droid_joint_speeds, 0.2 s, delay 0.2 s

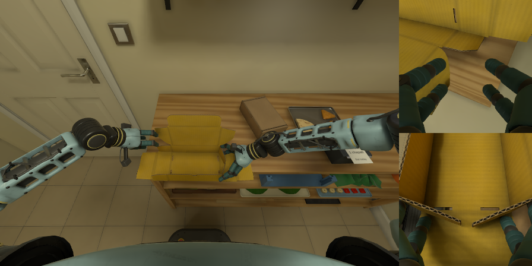R joints 90 42 -140 99 -10 20 158, 404 -96 890, 0 71 -71, 100 0 0, 112, tips 19 -72 127, 19 76 126, -19 54 133, -19 -55 134. L joints 13 65 -32 123 60 -54 -45, 455 198 984, 42 -40 -81, 7 91 -41, 45, tips 19 30 131, 19 -31 131, -19 -31 131, -19 31 131. Torso joints 811. Base. Head 0 54. Camera 123 -1 1501, 58 0 -81, 0 -100 0

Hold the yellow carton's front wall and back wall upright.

[0.00, 0.00, 0.00, 0.00, 0.00, 0.00, 0.00, 0.00, 0.000, 0.000, 0.000, 0.000, 0.000, 0.000, 0.000, 0.000, 0.000, 0.000, 0.000, 0.000, 0.01, -0.02, 0.05, -0.17, 0.46, -0.13, 0.23, 0.45, 0.000, 0.022, 0.000, 0.000, -0.020, 0.000, 0.000, -0.021, 0.000, 0.000, 0.020, 0.000, 0.000, 0.000, 0.000, 0.00, 0.00, 0.00]
